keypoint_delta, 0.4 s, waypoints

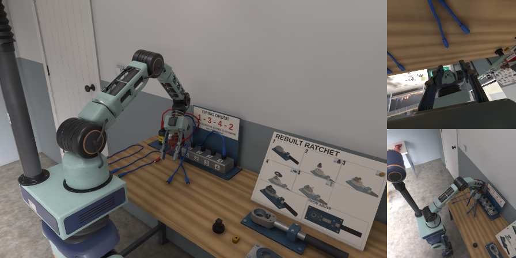R -101 610 1110, -17 75 -64, 93 -10 -37, 49. Base. Camera 737, 0 40 92, 100 -1 0

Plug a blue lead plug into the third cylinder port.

R502531498496493495496495496 B500500500
